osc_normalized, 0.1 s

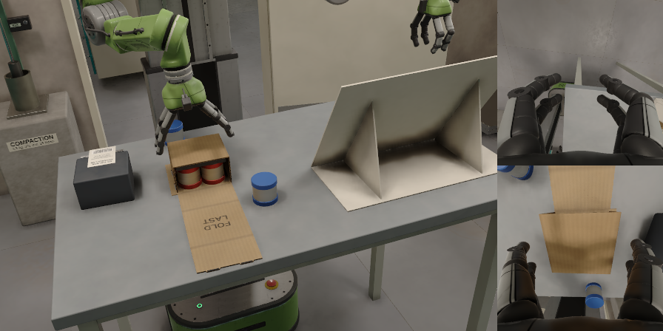R 312 -89 102, 1 7 -100, -7 -99 -7, 126, tips 18 -83 143, 18 83 143, -18 83 142, -18 -83 143. L 119 676 140, 0 0 -100, 100 7 0, 57, tips 19 36 146, 18 -36 146, -18 -37 146, -18 37 146. Base. Camera 1331 -252 635, -82 23 -52, 31 95 -8

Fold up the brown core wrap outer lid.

[0.000, 0.000, 0.000, 0.000, 0.000, 0.000, -1.00, 0.000, 0.000, 0.000, 0.000, 0.000, 0.000, 0.000, 0.000, 0.000, 0.000, 0.000, 0.000, 0.000, 0.000, 0.000, 0.000, 0.000, 0.000, 0.10, 0.000, 0.000, 0.000, 0.000, 0.000, 0.000, 0.000, 0.000, 0.000, 0.000, 0.000, 0.000, 0.000, 0.000, 0.000]
